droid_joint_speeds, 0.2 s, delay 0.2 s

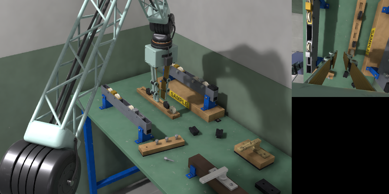R joints -24 51 85 0 45 -54, 840 357 133, -1 0 -100, 97 -22 -1, 28. Torso joints 195. Base. Camera -284 -630 991, 62 60 -50, 69 -72 0

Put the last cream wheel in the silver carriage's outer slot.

[0.07, 0.18, -0.27, 0.00, 0.09, -0.07, 0.84, 0.000, 0.000, 0.000, 0.00]
